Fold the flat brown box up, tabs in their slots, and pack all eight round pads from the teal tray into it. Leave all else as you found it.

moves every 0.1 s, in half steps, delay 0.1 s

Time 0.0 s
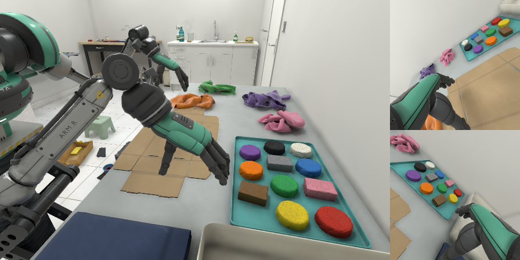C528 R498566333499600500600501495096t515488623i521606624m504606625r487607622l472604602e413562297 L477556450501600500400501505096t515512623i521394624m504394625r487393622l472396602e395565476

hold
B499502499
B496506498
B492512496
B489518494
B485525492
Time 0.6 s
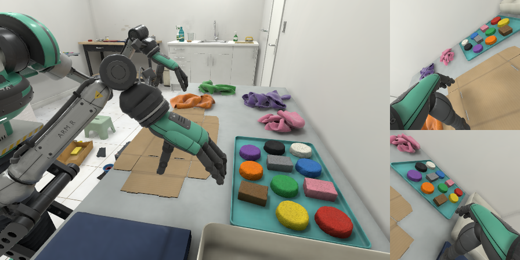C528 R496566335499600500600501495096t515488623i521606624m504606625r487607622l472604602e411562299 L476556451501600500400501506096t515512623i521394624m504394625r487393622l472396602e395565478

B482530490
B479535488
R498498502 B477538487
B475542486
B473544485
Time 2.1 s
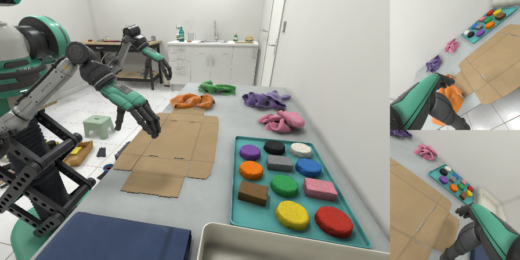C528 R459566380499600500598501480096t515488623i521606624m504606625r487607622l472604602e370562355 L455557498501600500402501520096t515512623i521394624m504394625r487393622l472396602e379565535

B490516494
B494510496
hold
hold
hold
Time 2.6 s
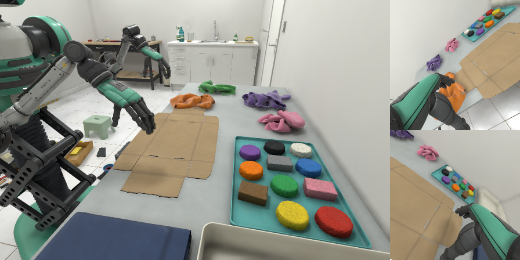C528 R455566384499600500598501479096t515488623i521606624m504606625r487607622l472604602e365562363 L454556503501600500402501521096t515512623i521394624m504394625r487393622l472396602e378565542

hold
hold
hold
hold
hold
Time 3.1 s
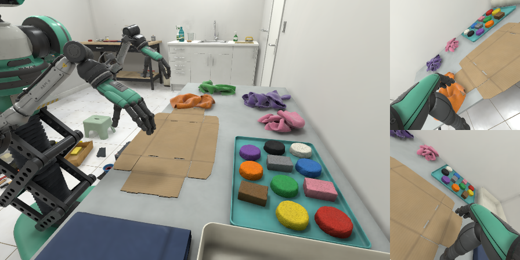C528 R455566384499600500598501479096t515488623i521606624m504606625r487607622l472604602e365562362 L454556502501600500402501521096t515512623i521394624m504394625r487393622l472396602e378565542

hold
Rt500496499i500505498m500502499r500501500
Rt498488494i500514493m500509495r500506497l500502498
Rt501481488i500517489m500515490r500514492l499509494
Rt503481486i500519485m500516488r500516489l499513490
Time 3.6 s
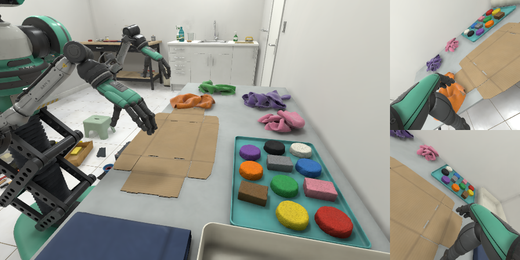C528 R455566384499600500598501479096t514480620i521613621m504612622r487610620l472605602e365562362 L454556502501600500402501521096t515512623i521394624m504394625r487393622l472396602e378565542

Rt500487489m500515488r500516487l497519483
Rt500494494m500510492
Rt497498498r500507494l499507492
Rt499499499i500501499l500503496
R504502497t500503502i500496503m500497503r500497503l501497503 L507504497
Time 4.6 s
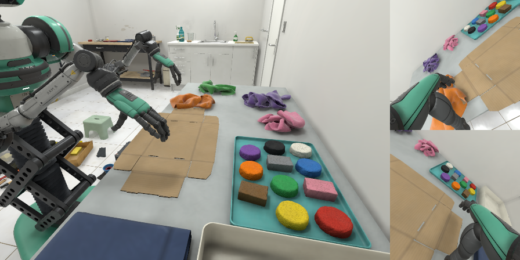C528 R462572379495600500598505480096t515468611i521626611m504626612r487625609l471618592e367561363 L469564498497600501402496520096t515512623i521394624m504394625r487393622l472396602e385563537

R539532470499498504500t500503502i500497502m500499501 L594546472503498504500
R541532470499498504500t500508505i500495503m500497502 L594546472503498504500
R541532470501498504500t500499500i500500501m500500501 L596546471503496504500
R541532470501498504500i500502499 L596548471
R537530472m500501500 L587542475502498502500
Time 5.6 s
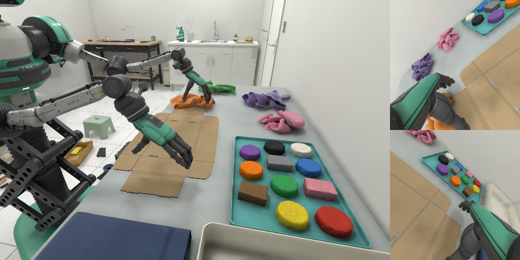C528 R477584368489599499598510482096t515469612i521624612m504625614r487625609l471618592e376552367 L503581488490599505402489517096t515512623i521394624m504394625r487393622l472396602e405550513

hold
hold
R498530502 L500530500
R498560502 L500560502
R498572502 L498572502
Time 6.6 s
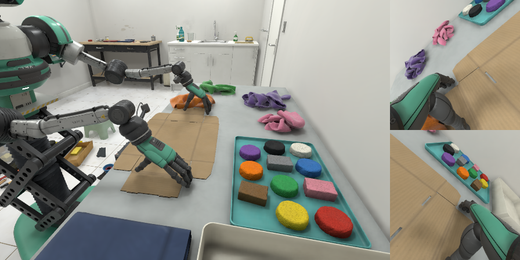C528 R476600368490599499598510482096t515469612i521624612m504625613r487625609l471618591e374556369 L503596488492600504402492517096t515512623i521394624m503394624r487393622l472396602e403554512

Lm501499501
L500518502
hold
hold
R490506502 L481514496m501498502
R476508501 L465510488m501497502
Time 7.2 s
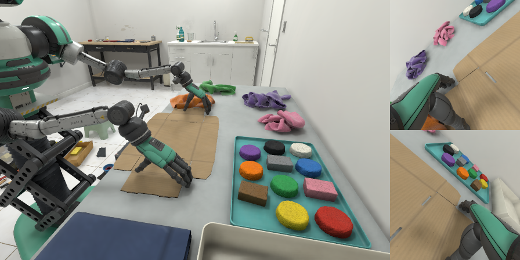C528 R476600368490600499598509482096t515469612i521624612m504625613r487625609l471618591e374557369 L503596488494600504402493517096t515512623i521394624m504395625r487393622l472396602e402555513

R460506485500502502500m500498501 L460510473500502508500
R453504466500504502500m500495502 L463510458500504508500m502505502
R451504459501504504500 L466510452502506508500m503508502
R458504463501504504500m500495502 L471510457m503509502
R475504476 L481510473m503510502
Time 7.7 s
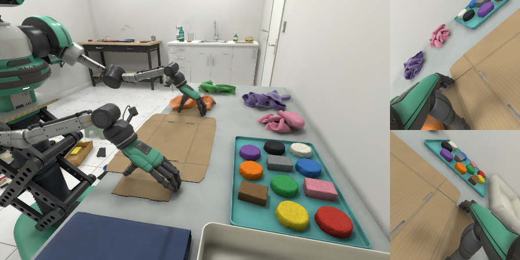C528 R467601364491600499598509480096t515469612i521624612m504626612r487625609l471618591e365563363 L496596481493600504402493519096t515512623i521394624m503387625r487393622l472396602e398561514

Rm499495503 Lm502510501
L495512497499502506500m502509501
Lm502509501
R498506498
R487506496501502504500 L489510496501502506500i501501500m501507502
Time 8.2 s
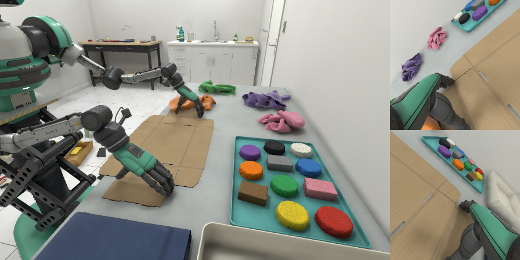C528 R464601361491600499598509480096t515469612i521624612m505625613r487625609l471619591e362565361 L494596477493600504402492520096t515512623i521394624m505393625r487393622l472396602e397562513

R470506492501504504500m498495503 L476508492501504506500
R453508489501504504500 L463508489
R443508489501504504500 L456510484501504506500m500506501
R437508488501504504500e450516471 L452510483501506506500i500501501
R437508488501504506500m500494502 L452510483m500505501
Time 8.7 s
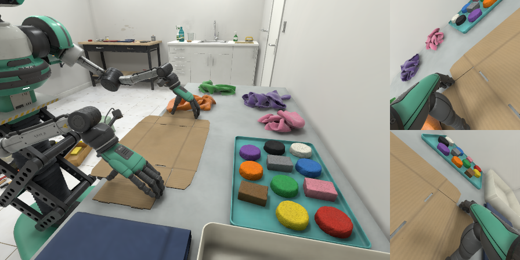C528 R456601359492600499597508477096t515469612i521625612m503626613r487625609l471619591e355568357 L488596475493600505403492522096t515512623i521395624m505395625r487393622l472396602e394565516

R443508489503504506500 L457510486501504506500
R451508491503504506500m500493502 L463508489501504506500i501500500
R466506492501504506500m500494503 L474508491m500504501
R483506495m500494503
Li500499499m500503501
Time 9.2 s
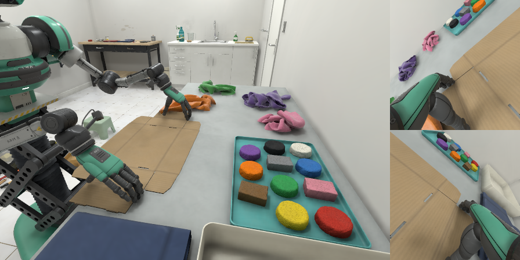C528 R443601357492600500596508474096t515469612i521624612m504624613r487625609l471619591e343571352 L479596472493600505403492525096t515512623i521395624m504395625r487393622l472396602e389569518

L496510499
hold
R498492502501498504500 L496492501501502506500t500495501i500510502m501501500r500506500l500504502
R500466510501496504500 L498462502t500489501i500516502m501501500r500511500l500508504
R507454527502488502500 L499440515498504502500t500488501i500517502m500499500r500512500l500508504
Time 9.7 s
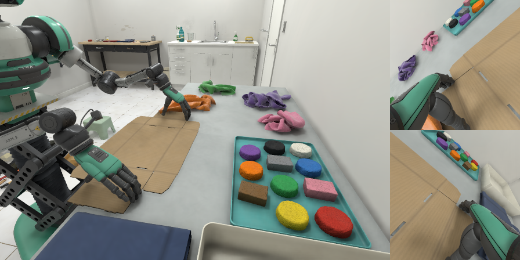C528 R443600357491600500596509475096t515469612i521624612m504622614r487625609l471619591e343571352 L478596472492600505404491525096t515511623i521396624m504395625r487395622l472397603e389569519

R514464552502476500500m500503498 L494440534498508498500t500487500i500511500m500499500r500512500
R516486570502466500500m500505498 L492456554497512496500t500489500i500504500r500511500l501506503
R519494576502464498500 L491472569495516497500t500494500i500502500r500505500l501508503
R521496575502464498500 L489482580495518495500t500496500i500502500m500502500r500499500l500503501
R521496575502464498500 L487484582495520495500t500487500i500508500m500506501r500498500
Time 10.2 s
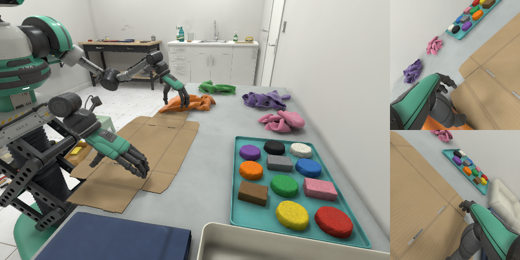C528 R446593370491600499600509496096t515469612i521624612m504624614r487625609l471619591e348570354 L477584482494600504406493533074t515493624i521413626m504395625r488413622l473408608e389566526

R519496576504464497500 L489482580495520495500t500499500i500501500m500504500r500502500l500502500
R520496573504466497500 L489482580495518495500m500508500
R520496573501466496500 L492486563497514494500i500496500m500510499r500503500
R520496573501464496500 L496492531m500511500
R521496575503464495500 Lt500499500i500501500m500502500
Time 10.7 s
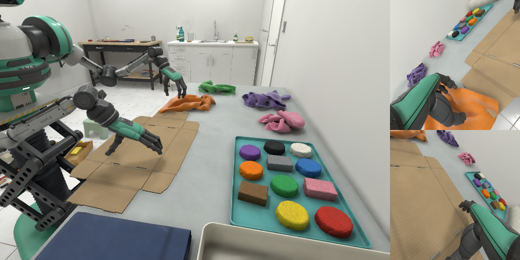C528 R452592390494600498596506528096t515469612i521624612m504624614r487625609l471619590e356569360 L474579502500600500412500548065t515491624i521415626m504405625r488414622l473412609e381565539

R520496573504464497500 Lt501487499i500507499m500499500
R518496574502464498500 L500502500t500501500i500500499m500502500
R520494573501464496500 Li500497500m500505500
R521496575503466495500
R519496576504466497500e538472527 Lt500501500i500500501m499500500
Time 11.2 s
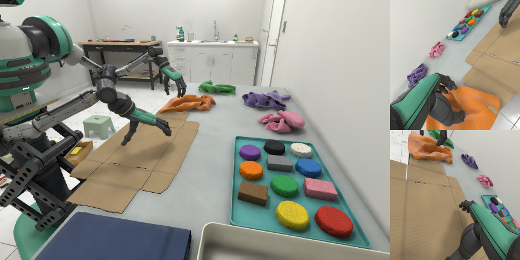C528 R458591410497600498581503558096t515469612i521624612m504624614r487625609l471619590e365566368 L474579503500600500413500549060t515489624i521416625m504411625r488414622l473412609e381565540

R518500572502466498500e539468523 Lt500501500i499500500m500502500
R519504566502468498500e536472530 Li499500500
R514524552502474498500 Li500499500
R508550529502486498500
R502564510 Lm500501500
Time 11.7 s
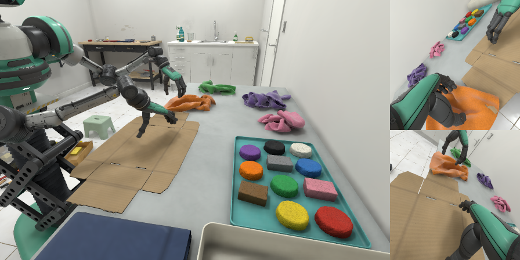C528 R463593427499600500561501579096t515469612i521624612m504624614r487625609l471619590e374559376 L474579503500600500413500549062t515491624i520415626m504414626r488414622l473412609e381565540

R500556500 L498498498
R500534498
R498524498
hold
hold
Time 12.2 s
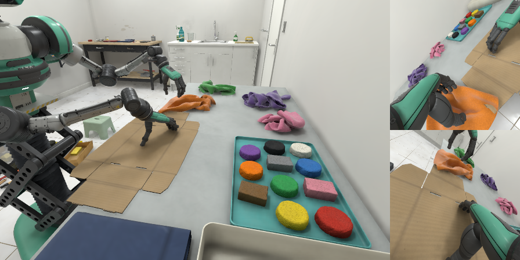C528 R463602429502600501560498580096t515468611i521624612m503625612r487625609l471619590e373561378 L473579503500600500413500549062t515492624i521414626m504415626r488414622l473412609e381565540

Rt501502501
Rm501500502
Rt501503502
Rt501502501i500499500m500502500 L506502501
R497522496t500504503i500497502m500501500
Rt500507505i500496503m500499501
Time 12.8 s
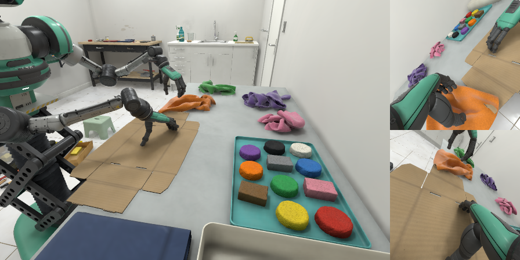C528 R463602429502600501560498580096t515468611i521624612m504625612r487625609l471619590e373562378 L474579503500600500413500549062t515492624i521414626m504415626r488414622l473412609e381565540

Rt501509506i500495503
Rm500497502 L502502500
Rt501508504i500497501 L504506499
Rt501507504i500498501m500498502 L507532493500490500500
Rt501506504 L510558488500482500500
Rt500507505 L509568486500480500500
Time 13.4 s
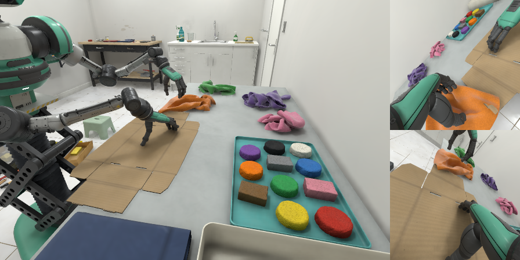C528 R463602429501600500560499580096t515469611i521622613m504626612r487625609l471619590e373561378 L474581502500600500412500547062t515492624i521414626m504415626r488414622l473412609e381565539

Rm500497502 L508562488500482500500
L505550493500488500500
Rt501506503 L504538497
Ri500498501m500498501 L504520499
L504508499
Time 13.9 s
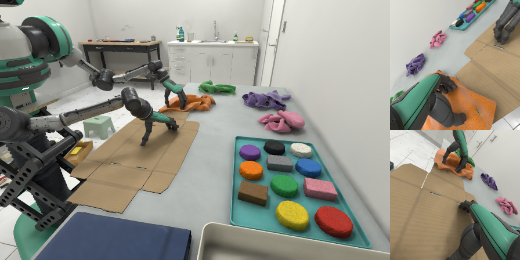C528 R463602429501600500560499580096t514468612i521622613m504626612r487625609l471619590e373561378 L475595500500600500406500535062t515492624i521414626m504415626r488414622l473412609e377570536

hold
Rt501508505i500497502m500497502
Rt501509506i500496502 Lt500497500i500502500m500503500r500503500l500504500
L502504500t500495500i500504500m500505500r500505500l500506500
L502508500m500505500r500505500l500506500
Rt500508505 L502510500t500495500i500504500m500505500r500505500l500506500
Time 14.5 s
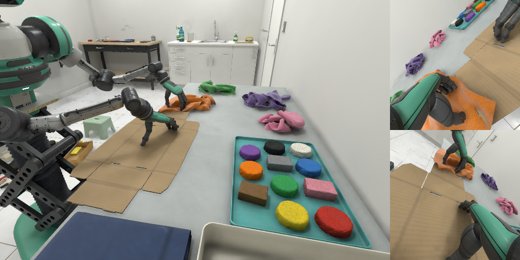C528 R463602429501600500559499580096t515469612i521622613m504626611r487625609l471619590e374561378 L476597500500600500406500535056t515488624i521417626m504418626r488418622l473417609e377571536

Ri500497501 L502510500t500496500i500505500m500505500r500505500l500506500
Rt501507504 L502510500t500496500i500505500m500505500r500505500l500506500
Ri500498501 Lt500496500i500505500m500505500r500505500l500506500
Lt500496500i500505500m500505500r500505500l500505500
Rt501508505i500497502 L500512502t500496500i500506500m500505500r500505500l500505500
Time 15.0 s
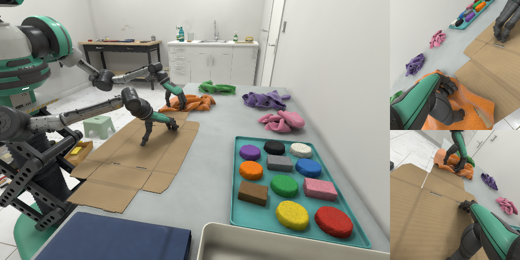C528 R463602429501600500560499580096t514469611i521622613m504626611r487625609l471619590e374561378 L476597500501600500406501535045t515484624i521422626m504424625r488424622l473426609e377571536

Lt500496500i500506500m500505500r500505500l500505500
Lt500495500i500506500m500505500r500505500l500505500
L502510500i500506500m500505500r500505500l500505500
Lt500495500i500506500m500505500r500505500l500505500
Rt501507504i500498501 Lt500495500i500506500m500505500r500505500l500505500
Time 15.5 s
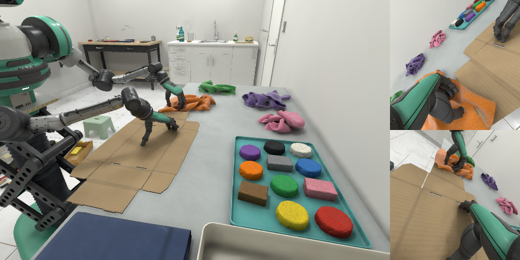C528 R463602429501600500560499580096t514469612i521622613m503626611r487625609l471619590e374561378 L476597500501600500406501535032t515478625i521429626m504433625r488433622l472434609e376571536

Lt499495500i500506500m500505500r500505500l500505500
Lt499494500i500506500m500505500r500505500l500505500
Rt501506504 Lt499494500i500507500m500505500r500505500l500505500
Lt500493500i500507500m500505500r500505500l500505500
Lt500493500i500507500m500505500r500505500l500505500
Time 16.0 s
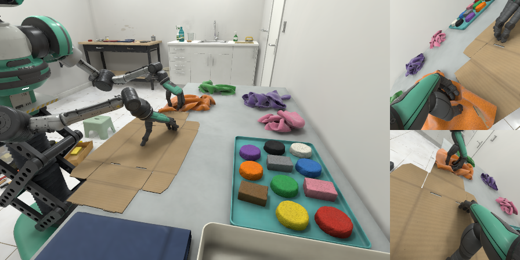C528 R463602429501600500560499580096t514469611i521622613m503626611r487625609l471619590e374561378 L476597500501600500406501535019t515472625i521437626m504440626r488440622l472441609e377571536

Lt500493500i500507500m500505500r500505500l500505500
Lt500492499i500507499m500506499r500506500l500505500
L502510502t500491499i500507499m500506500r500506500l500505500
Lt500495499i500507499m500505500r500506500
Lt499497499m500505500r500505500
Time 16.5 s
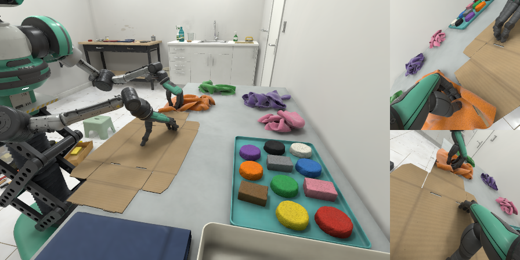C528 R463602429501600500560499580096t514469612i521622613m503626611r487625609l471619590e374561378 L475597500500600500406500535004t516466625i521447626m504448625r488448622l472449609e377571536

Lt499495498i500503499m500501499
Lt501482495i499507497m500504498
Lt502470488i499512494m500506496
Lt504462483i499516492m501509495
Lt504462482
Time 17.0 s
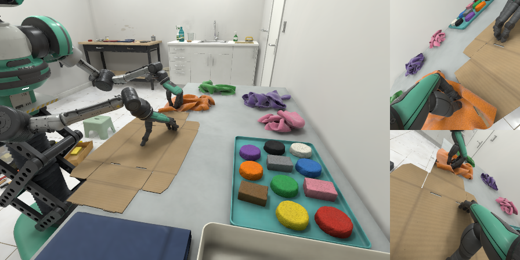C528 R463602429501600500560499580096t514468612i521622613m503626611r487625609l471619590e374561378 L475597500500600500406500535000t516465625i521451625m504450625r487453622l472451609e377571536

Li498517492m501510495
hold
L504510499
hold
hold
hold
L502512500
L502510500
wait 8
L502512500
hold
hold
L508502498
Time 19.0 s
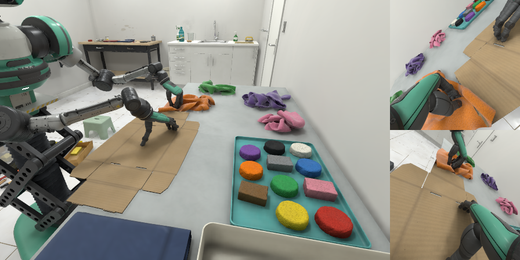C528 R463602429501600500560499580096t514469612i521622613m503626611r487625609l471619590e374561378 L475597500501600500406501535000t517463625i522449626m506450625r487453622l472451609e377571536

L514494497
L525494493
L535496491
L541498490
L539498490
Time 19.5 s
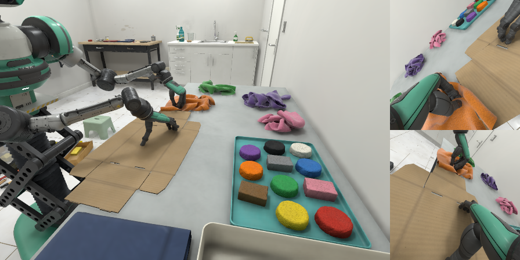C528 R463602429501600500560499580096t516469612i520622613m502626611r487625609l471619590e374561378 L480596499500600500406500535000t517463625i522450626m506449626r488453622l472451609e380569534

L525500493
R497522496500498502500 L512500498
hold
hold
R495526495 L494500511
R495530495 L485498525
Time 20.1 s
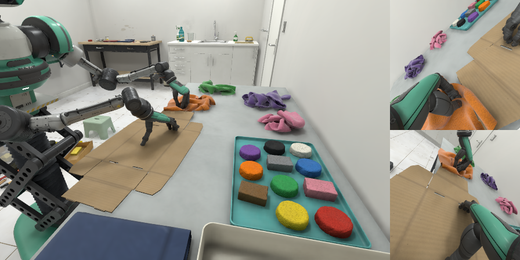C528 R463602429501600500560499580096t516469612i520622613m502626612r487625609l471619590e374561378 L484596498500600500406500535000t517463625i522450626m506449626r488453622l472451609e384568531

L478498533
R495532495 L476498533
L478500533
L480502534
L480502534
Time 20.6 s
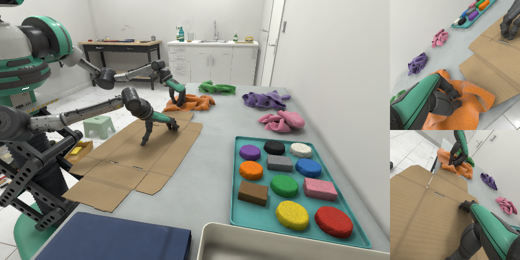C528 R463602429501600500560499580096t516468611i520622613m502626611r487625609l471619590e374561378 L478595505501600500406501535000t517463625i522450626m506449626r488453622l472451609e378569537

L485502536
L493502526
L500502518t501466483
L504500511
hold
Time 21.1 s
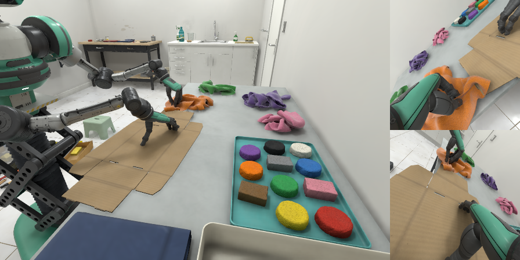C528 R463602429501600500560499580096t516469612i520622613m502626611r487625609l471619590e374561379 L474595510500600499407501536000t520461624i522447626m506450626r488453622l472451609e374569541

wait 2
L507502513
L508502519
L510500522
L510500522
L510502522t497469484
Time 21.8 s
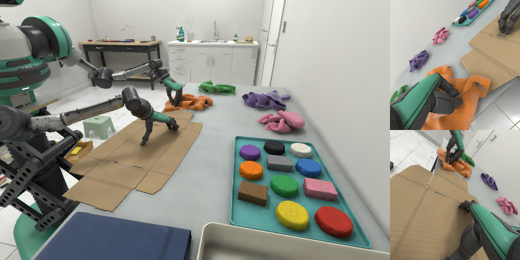C528 R463602430501600500560499580096t517469612i520622613m503626611r487625609l471619590e374561379 L474595512500600499407500536000t523459624i523446627m506450626r488453622l472451609e374568542

L513502524
L513500526
R496532491 L513498526
L511500524
L513500526
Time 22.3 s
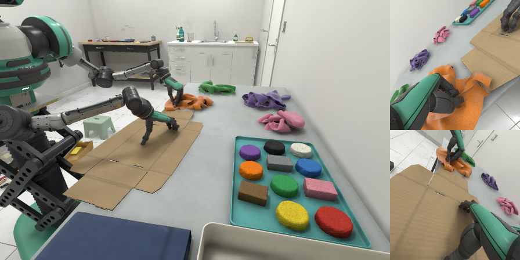C528 R463602430501600500560500580096t518470613i521622613m503627611r487625609l471619590e374561379 L475595514500600499407500536000t526457624i523445627m506452625r488453622l472451609e375568542

L513500526
L514500528
L512500528t492472485
R504502499500500500500m501496502 L502502500500500500500
Ri500498501 L499500494500498500500m499505497
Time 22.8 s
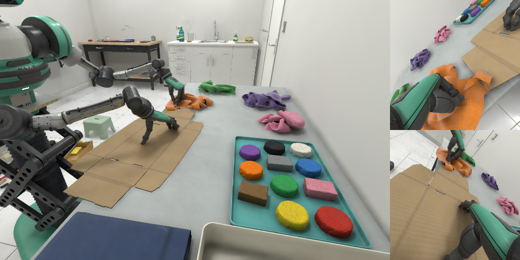C528 R463602430500600499560500580096t519472614i521622613m503627611r487625609l471619590e374561379 L477595517500600499407500536000t529456623i522445627m506454624r488453622l472451609e375567542

hold
hold
R498506498 Li497523490
hold
Rt499501500 L502500500502500500500
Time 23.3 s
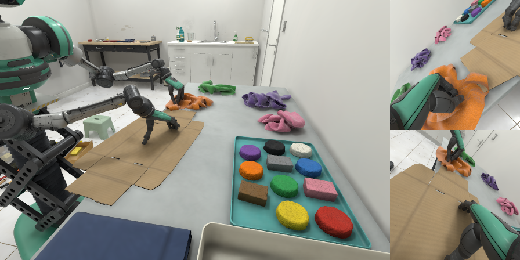C528 R464601431500600499560501580096t516473614i521621614m504624613r487625609l471619590e375560380 L476595516500600499406500535000t529455623i522445627m505457622r488453622l472451609e375567542

R499512494t499500500i500501500 Lt490484492i498511495m499494501r499492501l498493502
R497516493m500500501 L500498500t487509500i499493499m499479503r499478502l497479502
R496522489500500502500 L500498498t487528502i500476499m499469503r499470500l499471501
R493528487 L500498500t487534502i501477499m500469502r500472500l502475499
R493534485t499500500i500501500 L502496500t495526501i500482499r501486498
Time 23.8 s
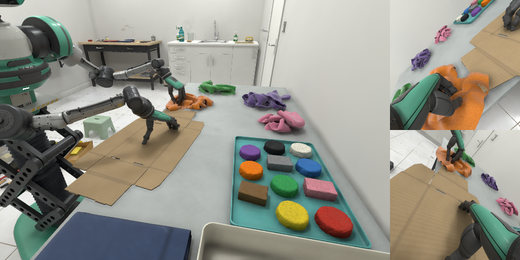C528 R464602431501600500560500580096t516472614i521622613m504625613r487625609l471619590e374561379 L476595516500600500406500535011t519463623i521438626m504438625r486434624l470432612e375567542

R493538485500500502500t499499499 L502494498t498511500i500492499r501494499l502493498
R493540485 L504486497
Ri500500499 L504476497
Rt499498499 L503468493
R495538485t499499500 L502464487500504502500
